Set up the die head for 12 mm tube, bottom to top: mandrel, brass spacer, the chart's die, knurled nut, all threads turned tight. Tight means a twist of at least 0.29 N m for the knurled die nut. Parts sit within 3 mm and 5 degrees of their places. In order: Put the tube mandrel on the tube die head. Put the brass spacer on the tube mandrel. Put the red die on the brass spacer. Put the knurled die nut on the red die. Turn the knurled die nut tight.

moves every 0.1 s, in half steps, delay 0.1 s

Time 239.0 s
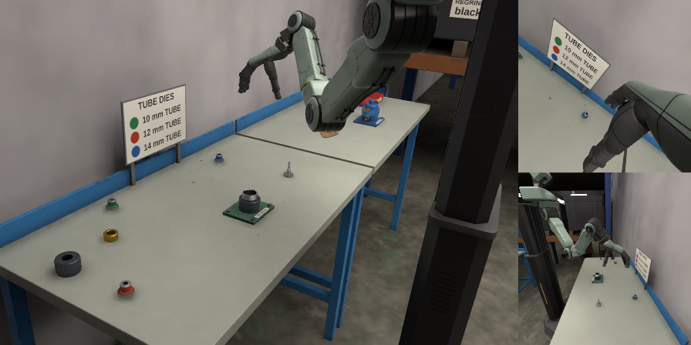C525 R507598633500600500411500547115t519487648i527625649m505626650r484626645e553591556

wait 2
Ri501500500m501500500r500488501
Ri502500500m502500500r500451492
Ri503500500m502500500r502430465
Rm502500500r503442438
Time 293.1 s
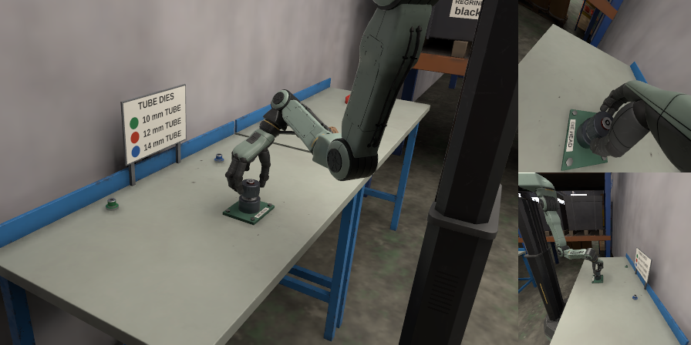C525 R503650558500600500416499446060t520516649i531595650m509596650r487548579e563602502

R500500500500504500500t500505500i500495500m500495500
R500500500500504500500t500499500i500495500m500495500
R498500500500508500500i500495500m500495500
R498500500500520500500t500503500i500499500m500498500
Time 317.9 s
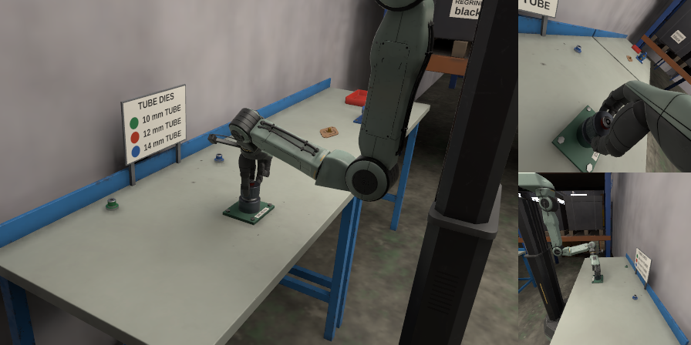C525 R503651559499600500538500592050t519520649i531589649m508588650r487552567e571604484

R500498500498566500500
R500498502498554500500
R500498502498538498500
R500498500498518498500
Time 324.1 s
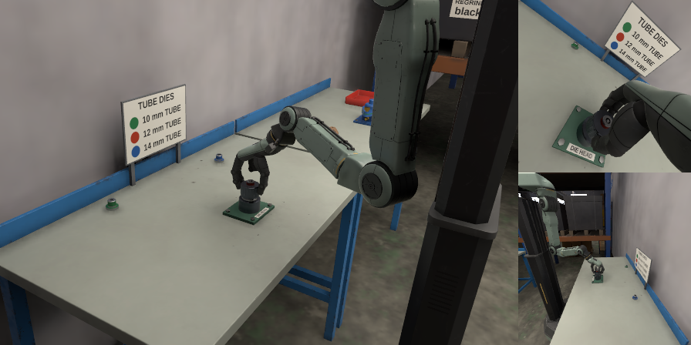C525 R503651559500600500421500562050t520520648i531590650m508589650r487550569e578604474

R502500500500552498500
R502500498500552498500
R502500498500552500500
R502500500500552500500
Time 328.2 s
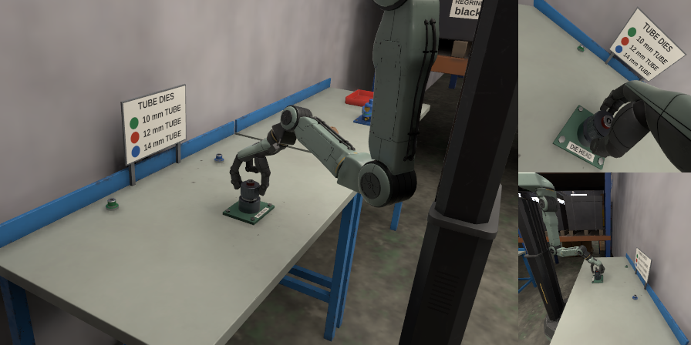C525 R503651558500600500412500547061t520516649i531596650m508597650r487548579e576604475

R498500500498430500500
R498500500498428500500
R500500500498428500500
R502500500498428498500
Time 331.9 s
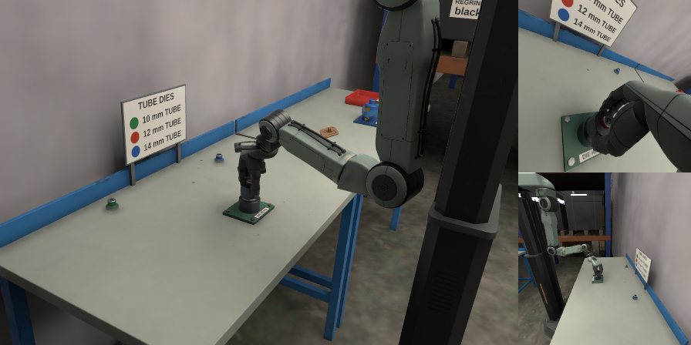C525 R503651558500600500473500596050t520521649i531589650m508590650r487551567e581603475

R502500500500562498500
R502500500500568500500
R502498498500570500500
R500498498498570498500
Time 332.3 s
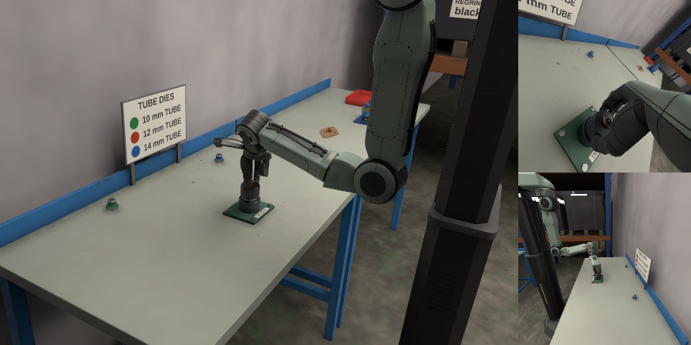C525 R503652558499600500521500598050t520521649i531589650m508590650r487551567e575604481

R500498500498572498500
R502498498500570500500
R502498498500558500500
R500498498498542498500
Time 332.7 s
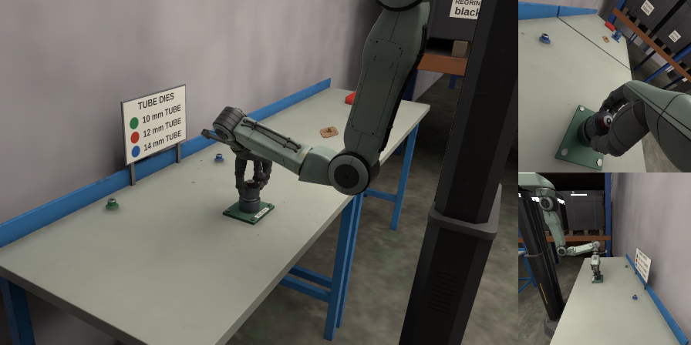C525 R503652558499600501567500574050t520520649i531589650m508590650r487551567e562604489

R500498498498524498500t500518497
hold
hold
R502498498t500514498i499493499m500493498
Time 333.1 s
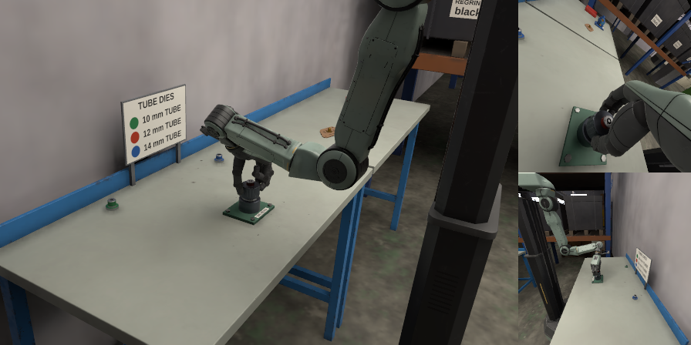C525 R503652558500600500578500562050t520520649i531589650m508590650r487551567e556603493

R502498498500496500500t500505500i500497500m500498500
R502498498500494500500t500499500i500501500m500501500
R500498498500492500500
R500500500500480500500t499500500i500501500m500501500
R500500500500464502500t499500500i500501500m500501500
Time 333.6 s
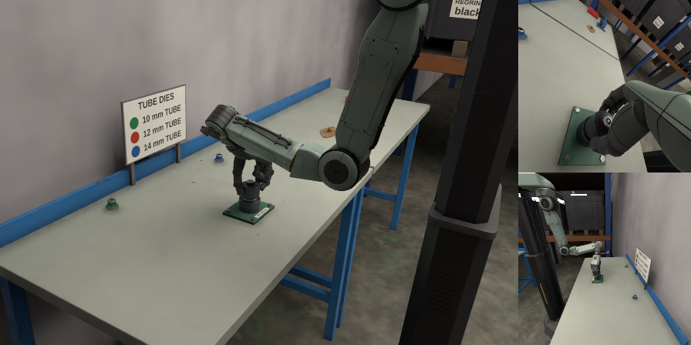C525 R503651558500600500576500565053t521518649i531591650m508591650r487551567e557603492

R500500500500448502500t499498500i500503500m500503500
R500500500500434500500t499496500i499506500m500505500r500499503
R500500500500428500500t499497500r500499506
R500500500502426502500t500499500i500502500r500499506
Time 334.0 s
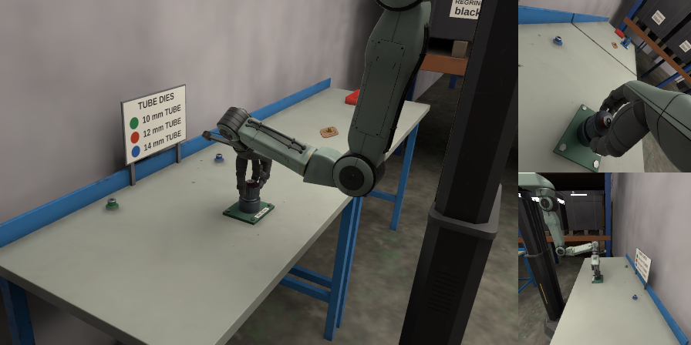C525 R503652558501600499548500588059t520516649i531594650m508594650r487551568e566604487

R500500500502428502500t500501500r500499507
R500500500500430502500r500499506
R500498500500434502500r500499505
R500498500502440502500r500499503
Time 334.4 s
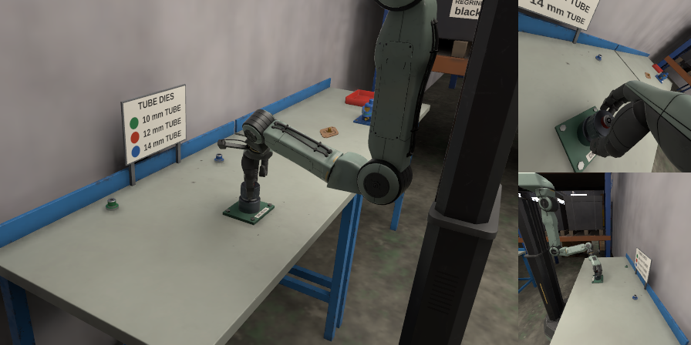C525 R503652558501600499495501600062t520516649i531596650m508597650r487549577e578604479

R500500500502444502500
R500500500500446502500
R500500500500448502500
R498500502500448502500
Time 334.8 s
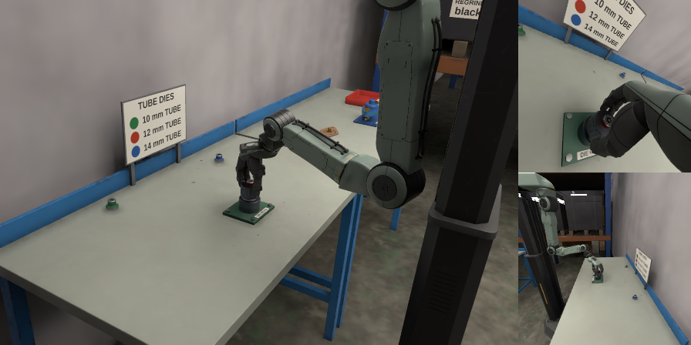C525 R503652558501600499453501588061t520516649i531596650m508597650r487548580e581603473

R500500500500448500500
R500500500502448500500
R500500500500446502500
R500500500500444502500
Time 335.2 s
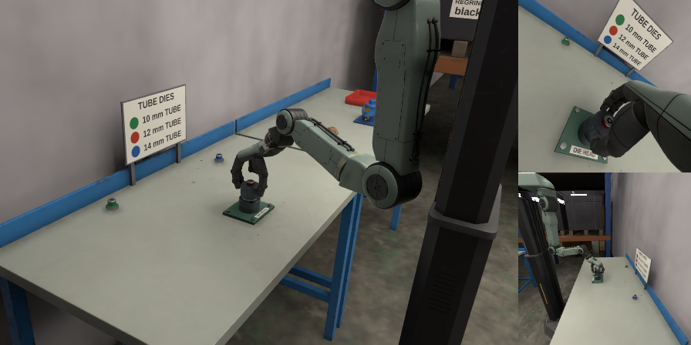C525 R503652558500600500422500563061t520516649i531596650m508597650r487548580e579603473

R500500502500440500500
R500500500498436500500
R500500500498430500500
R500500500500426500500
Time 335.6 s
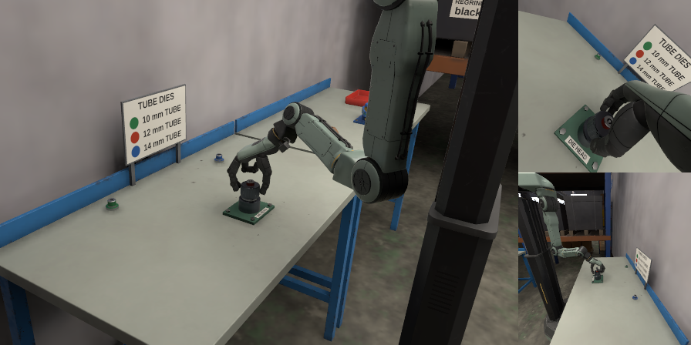C525 R503652558500600500403500523061t520516649i531596650m508597650r487548580e573604480

R500500500500426500500
R500500500498428498500
R500500500498432498500
R500500500498444498500
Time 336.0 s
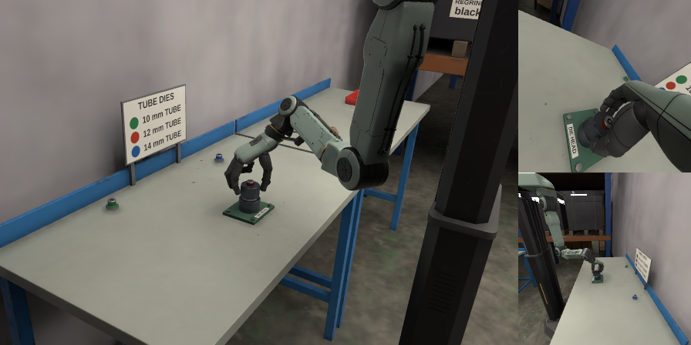C525 R503652558499600501405499468061t520516649i531596650m508597650r487548580e566604495

R500498500498460498500
R500498500498480500500
hold
hold
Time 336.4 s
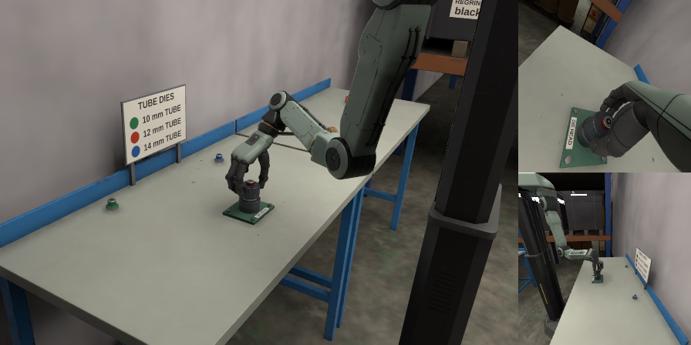C525 R503651558499600500420500440061t520516649i531596650m508597650r487548580e562602504

R500500498500500498500
hold
hold
Rt500502500i500497500m500497500
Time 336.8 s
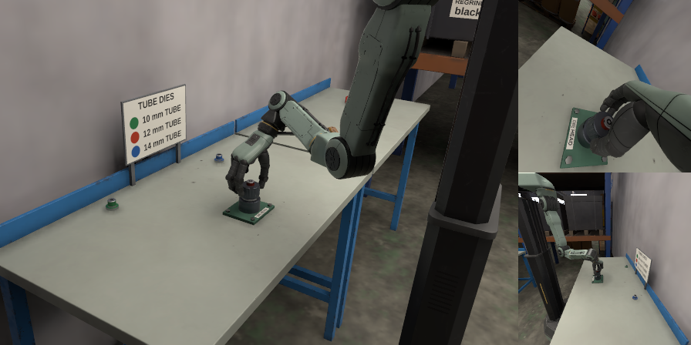C525 R503651558500600500420500440061t520516649i531596650m508597650r487548580e562602504

Rt500505500i500495500m500495500
R500500500500502500500i500495500m500495500
Rt500499500i500494500m500495500
R500500500500504500500t500499500i500494500m500495500
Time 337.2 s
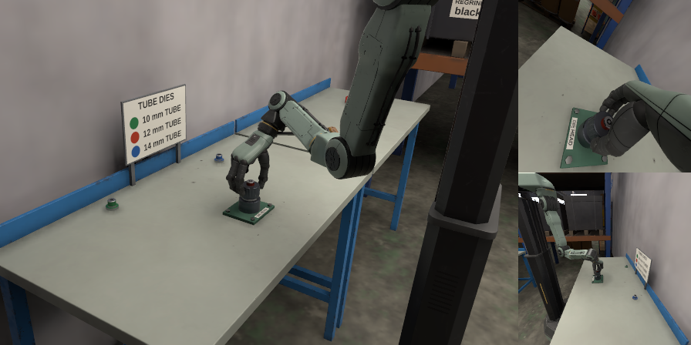C525 R503651558500600500420500441055t520518649i531592650m508592650r487548580e562602504

R498500500500508500500i500494500m500499500
R500500500500520500500t500504499i499498499m500498499
R500500500500534500500t501512499i499496499m500496499r500500497
R500500502500552500500t501519498i499493499m499493498r500500496
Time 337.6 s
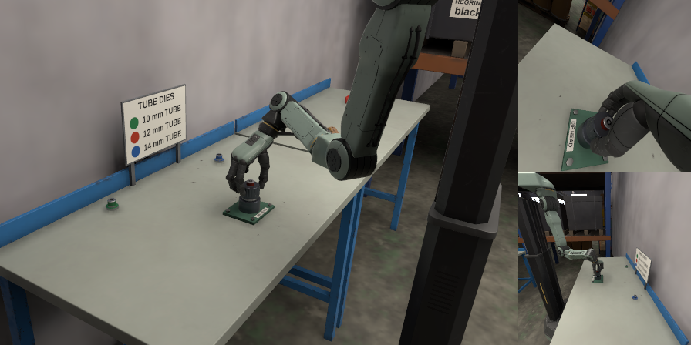C525 R503651558500600500415500447053t519517649i531587650m508590650r487548580e563602502

R500500502502566500500t501519498i499492499m499492498
R500500500502572500500t501520497i499490498m500490498r500500497
R498500500502572500500t501519497i498489498r500500497
R500500502502570500500r500500497
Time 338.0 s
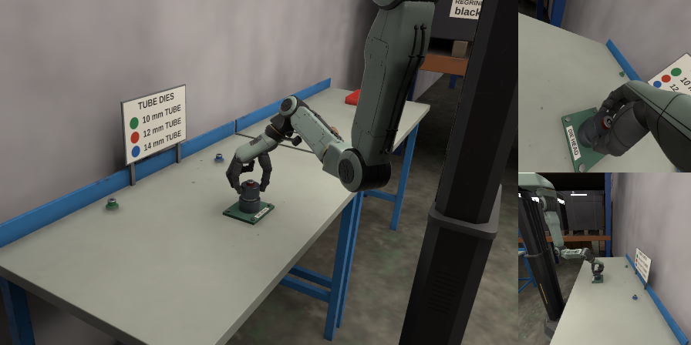C525 R503651558500600499400500491050t519520649i531588650m508589650r487548576e569604489

R500500502502568500500t502519497r500501497
R500502502502564500500r500501497
R500502500502558500500
R500500500500556500500i499490498r500501497
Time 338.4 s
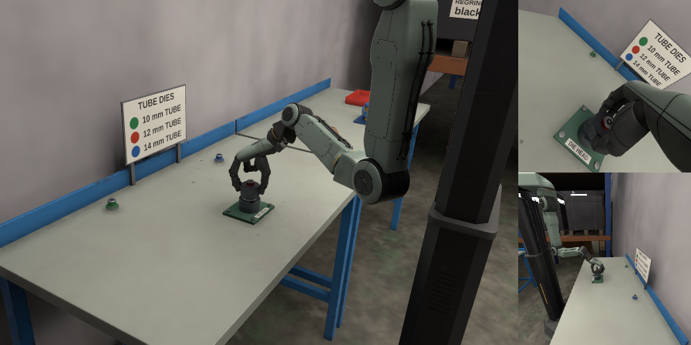C525 R503651558500600500409500541049t519519649i531587650m508588650r487549571e575604477

R500500500500554500500
R502502500500552500500
R502502500500552500500r500501498
R502502500500552498500
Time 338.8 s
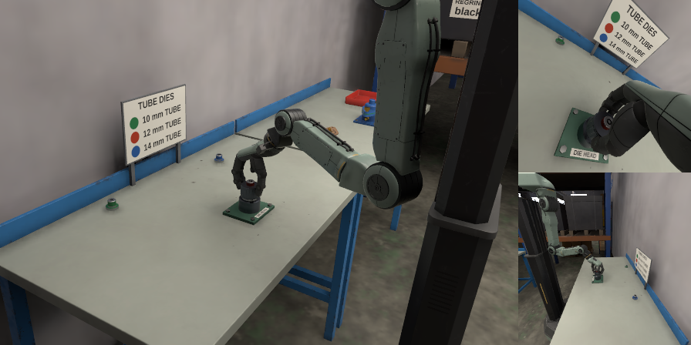C525 R503652559500600500433500574049t519519649i531587650m508589650r487550569e580603473

R500502500500552498500
R502500500500554500500
R502500500500556500500
R502500500500556500500
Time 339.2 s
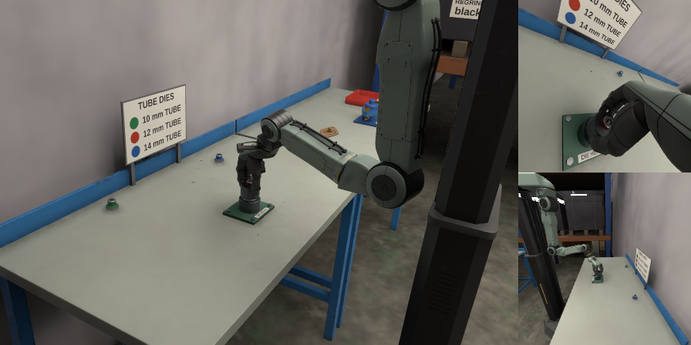C525 R503652559500600500467500594049t519519649i532587650m508589650r487551567e581603475

R502500500500562500500
R502500500500568498500
R502500500500570498500
R500500500498572500500
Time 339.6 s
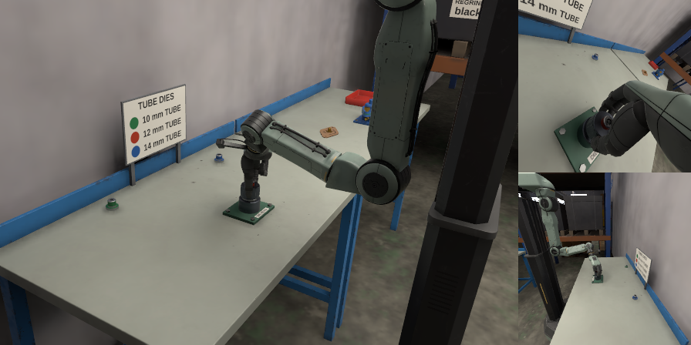C525 R503652559500600500514500599049t520519649i532587650m509588650r487551567e575604481

R500500500498572500500
R502500500500570498500
R500500498500560498500
R500500498498544500500
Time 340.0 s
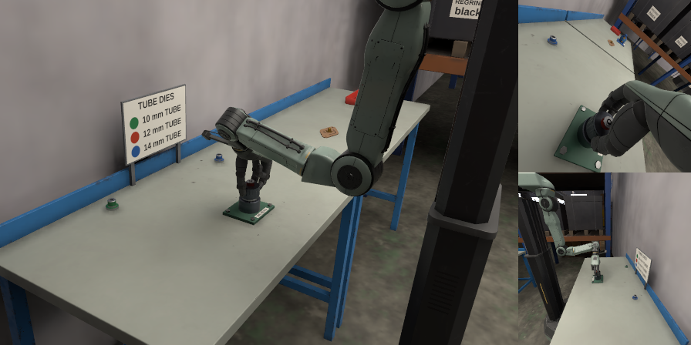C525 R503652559500600500563500578049t520519649i532587650m509588650r487551567e562604489

R500500500498522500500
hold
R500498500500500500500
hold
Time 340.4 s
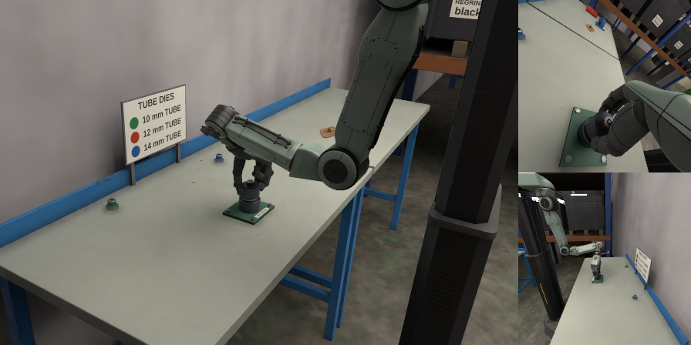C525 R503652559500600500578500563049t519519649i532587650m509589650r487551567e556603493

R500500500t501514498i499492499m499493498
Rt501505500i499497500m500497500
Rt500499500i500501500m501500500
R500500498500496500500m500501500
R500500498500492500500i500501500
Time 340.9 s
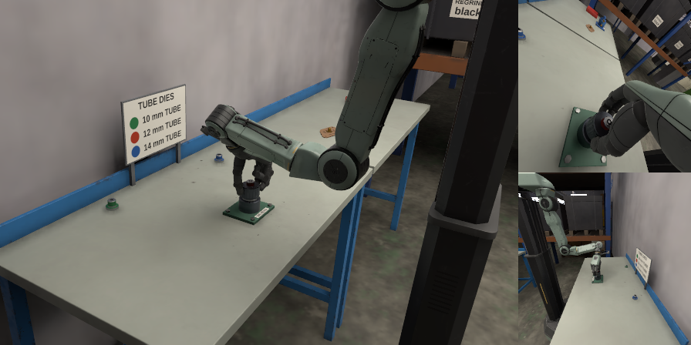C525 R503652559500600500577500563052t520517649i532589650m509590651r487551567e556603493

R500500500500480500500t500499500i500501500m500501500
R500500500500466500500t500497500i500503500m500503500
R500500500500448500500t500495500i500507500m500508500r500499504
R500500500500434500500t500497500i499506500m500506500r500497507
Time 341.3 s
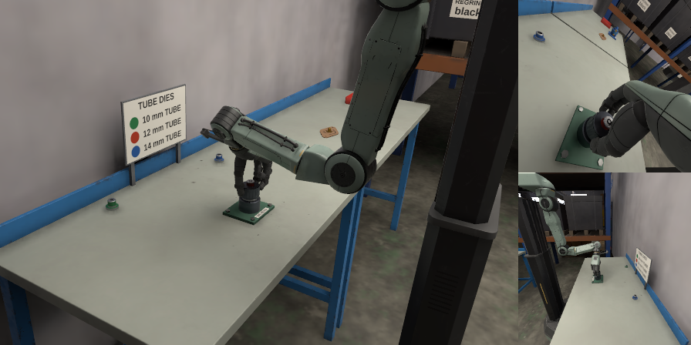C525 R503652559500600500563500578057t520515649i532591650m508592650r487551567e560603490

R500500500500428502500t500500499r500497508
R500500500500426502500t500502500m500500499r500499507
R500500500502428502500t500502500r500500505
R500500500502432502500r500500504
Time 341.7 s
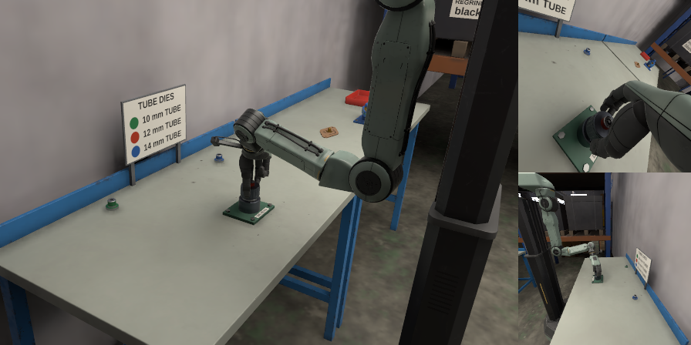C525 R503652559501600499513501599062t520515649i531596650m508597650r487548577e573604483

R500500498500438502500r500500502
R498500498500442500500
R498500500502446502500
R500500502502448502500
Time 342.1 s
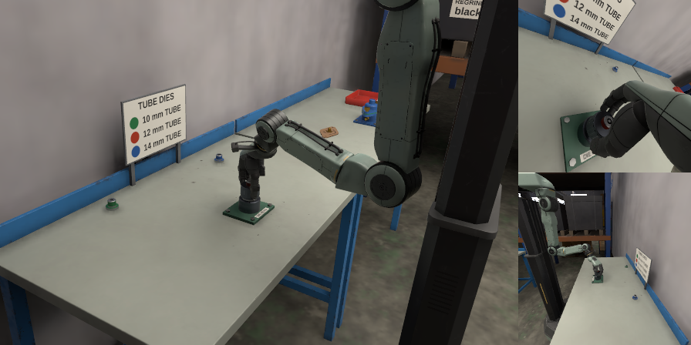C525 R503652559501600500467501594062t520515649i531596650m508597650r487548579e580604476

R502500500500448502500
R500500500500450500500
R500500500500450500500
R500502500500448500500
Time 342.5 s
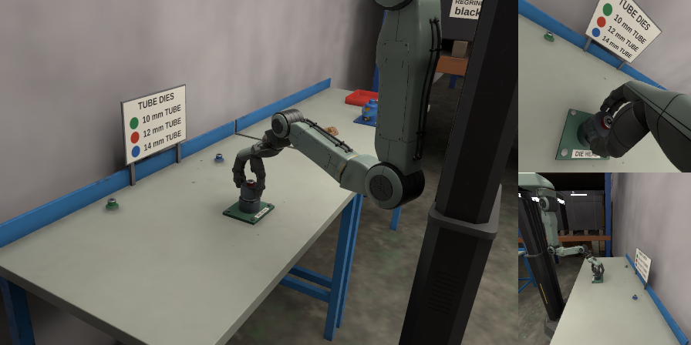C525 R503652559500600500434500575062t520515649i531596650m508597650r487548579e581603473

R500500500500448502500
R500500500498446502500
R500500500498442500500
R500500500500436500500
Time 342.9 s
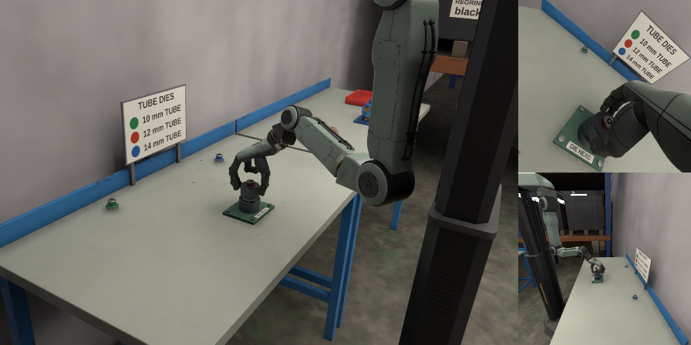C525 R503652558500600500409500542062t520515649i531596650m508597650r487548579e576604476

R500500500500432500500
R500500500498430500500
R500500500498428498500
R500500500498426498500
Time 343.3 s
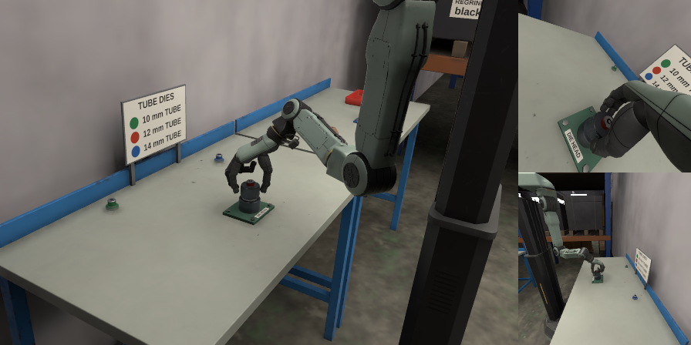C525 R503652558499600500400499492062t520515649i531596650m508597650r487548579e570604487

R502500500498426500500
R502500500498436500500
R500500498498450498500
R500500498498470498500
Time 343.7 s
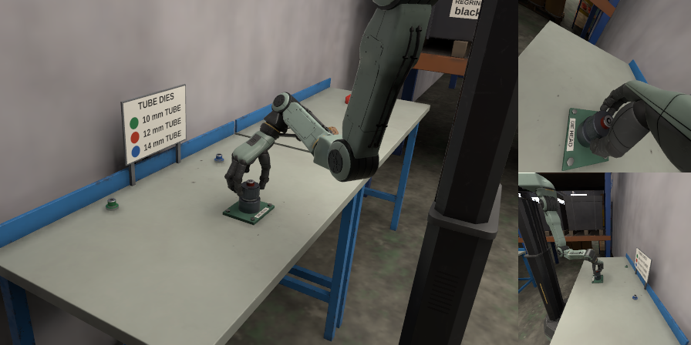C525 R503652558499600500417499444062t520515649i531596650m508597650r487548579e563602501

R500500500500488500500
hold
hold
Rt500503500i500497500m500498500
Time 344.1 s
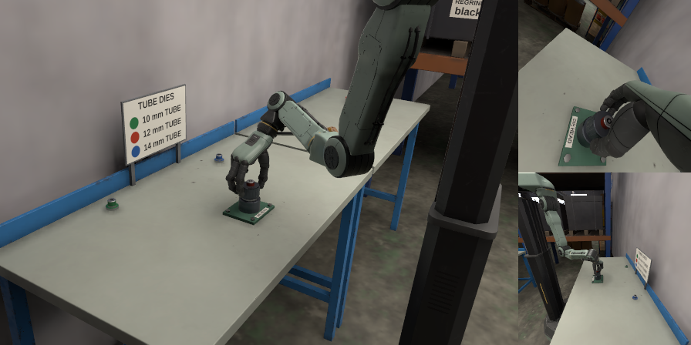C525 R503652558499600500423500436062t520515649i531596650m508597650r487548579e561601505

Rt500505500i500495500m500495500
R500500500500502498500i500495500
Rt499500500i500494500m500495500
R498500498500504500500t500499500i500494500m500495500
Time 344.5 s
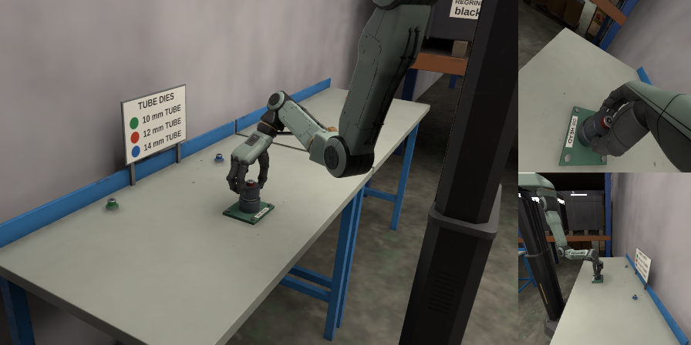C525 R503652558500600500422500437054t520518649i531591650m508592650r487548579e561602505

R498500498500508500500i500499500
R500500500500520500500m500495500
R502500502500534500500t501508499i499495499m500498499
R502500500500554500500t501520497i499488498m500493498r500501497
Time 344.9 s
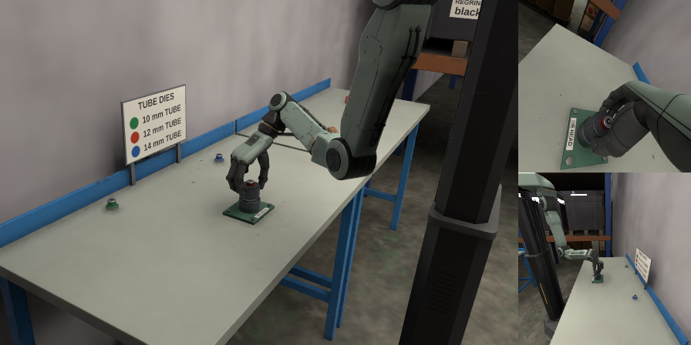C525 R503652558500600500416500446053t519517649i531590650m508589650r487548579e562602503

R502500500502570500500t503532493i498483496m499487495r500500496
R502500500502576500500t503534492i498482495m499485495
R502500500502576500500t504534492i498480495m499484495r500500497
R502500500502574500500i498480496r500500497
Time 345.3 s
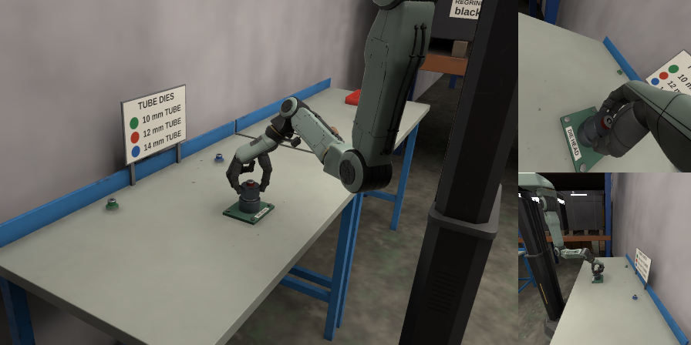C525 R503652558500600500400500495049t518520648i531588650m508588649r487548576e568604490

R502500500502572500500r500500497
R502500500502566500500r500501497
R502500500502558500500r500501497
R502500500502556500500
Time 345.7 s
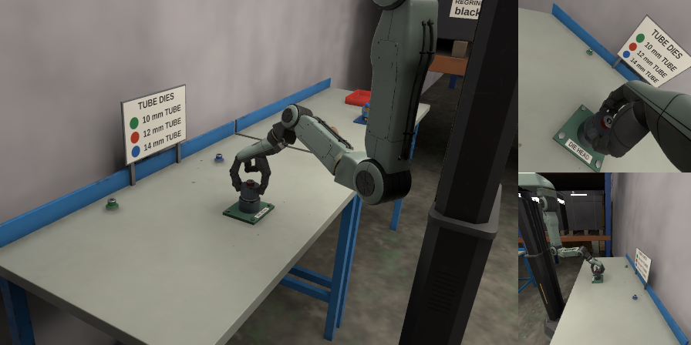C525 R503652559500600500411500545049t518520648i531588650m508588649r487549572e575604477

R502500500502554498500t505534492r500501497
R502500500500552498500
R504500499500552500500
R504500499502552500500r500502499
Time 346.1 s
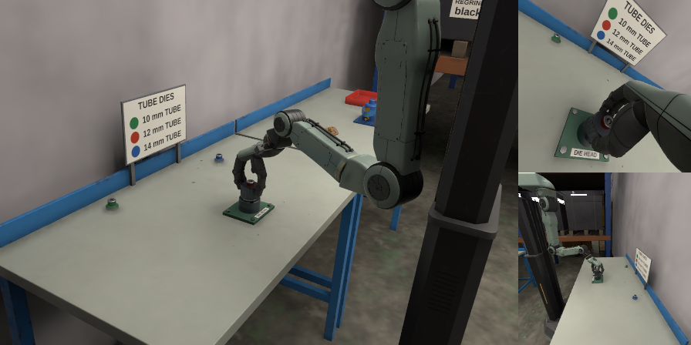C525 R503652559500600499436500577049t518520648i531588650m508588649r487550568e580603473

R502500498502552498500
R504500499500552498500
R504500501500556498500
R504500501500560498500t508533492m499483495
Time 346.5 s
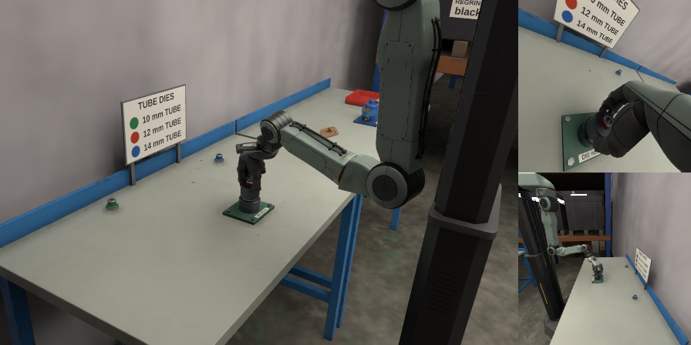C525 R503652559500600500470500595049t516520648i532588650m508589650r487552568e582603474

R506500499500558498500
R504500499498552500500t513534492
R502500498498540498500
R502498498498522498500t516533492
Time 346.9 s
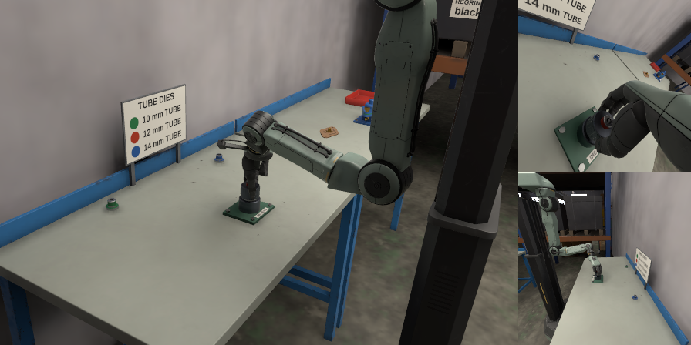C525 R503652559499600500508500600047t511521648i533587650m508588649r487552568e577604479

hold
Rt518533493i495481495
hold
R504500499500510500500t518534492i495480495
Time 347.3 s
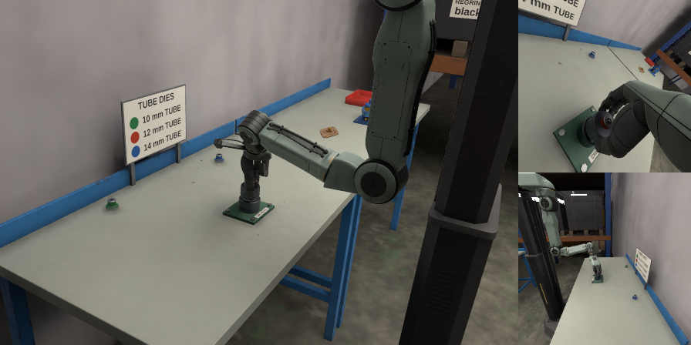C525 R503652559500600500512500599048t513521648i533587650m508588650r487552568e576604481

R502500498500524500500
R502500498498534498500t518534492
R504500499498534498500
R505500497500528500500
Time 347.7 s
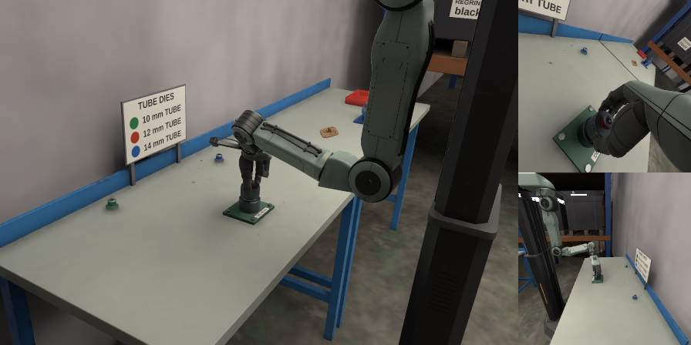C525 R503652559500600500527500596048t515520648i533587650m508588650r487552568e573604483

R505500497500518500500t519535492
hold
hold
R504498499498504500500t511520497i497489498m499490497
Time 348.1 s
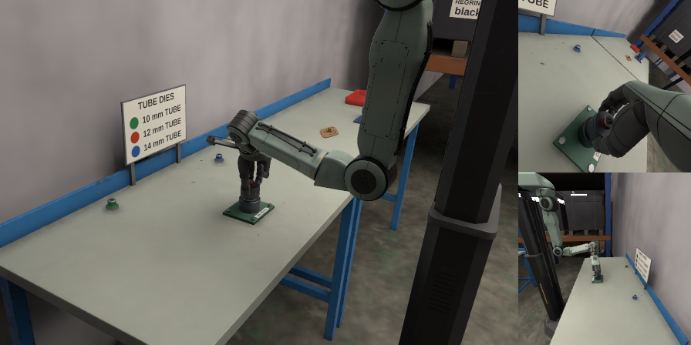C525 R503652559500600501533499594048t515520648i533587650m508589650r487552568e570604484

R502498498498502500500t501502500i500499500m500499500
R502498498498502500500t499500500i500501500m500501500
R502496498t500499500
R500482498i499500500m500501500
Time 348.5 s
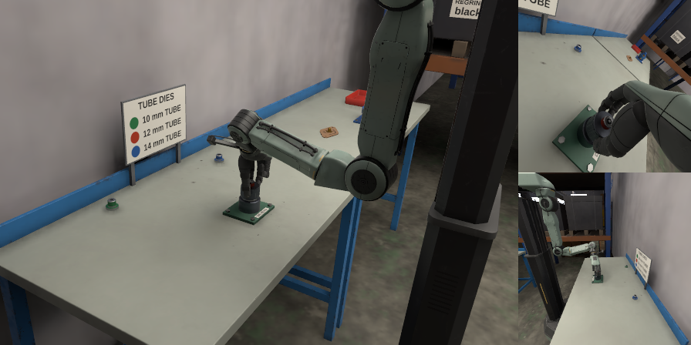C525 R503652559500600500532500595052t515518648i534589651m508590650r487552568e571604484

R498466500i499500500
R498444500t500496500i500503500m500504500
R498426500t502495500i499509499m500507500r500498505
R500418500t503493500i499511499m500510500r500497508
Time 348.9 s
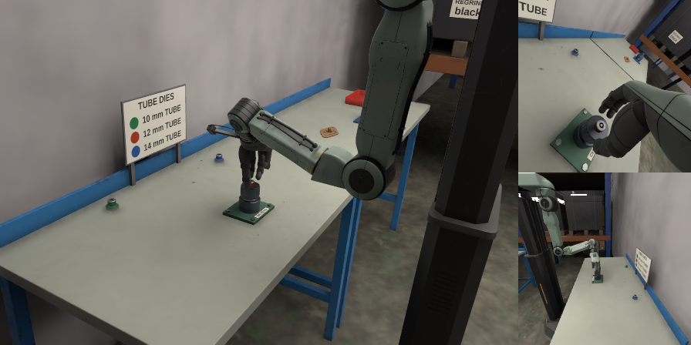C525 R503642559500600500533500594057t515516648i533591651m508593650r487552568e569604485

R500422500t504492500i498511499m500510499r500497508
R500438502t503491500i499509500m500511500r500499506
R498458502i499507500m500507500r500499504
R500480500m500503500r500500503
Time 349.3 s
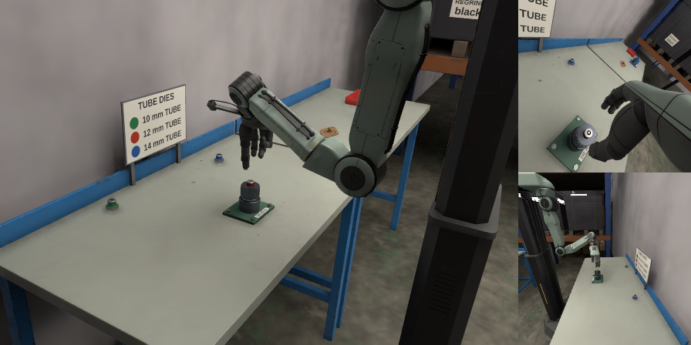C525 R503627559500600500533500594080t519506648i531605650m508606650r487549577e565604487

R500494500
hold
R500500500
hold
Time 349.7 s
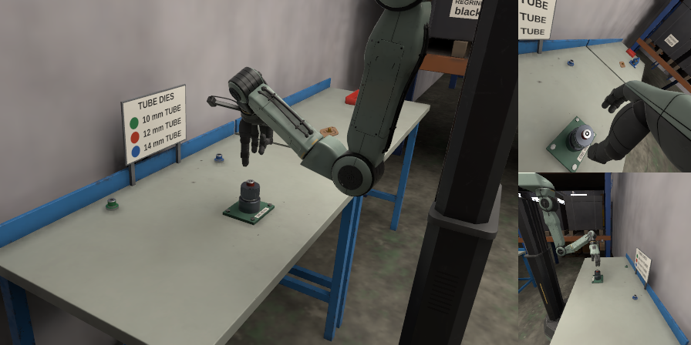C525 R503625559500600500533500594084t519504648i531608650m508608650r487549579e564604488

hold
hold
hold
hold
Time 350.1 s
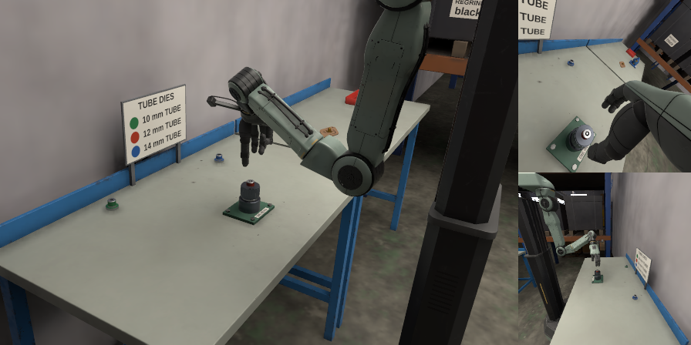C525 R503625559500600500533500594084t519504648i531608650m508608650r487549579e564604488

done
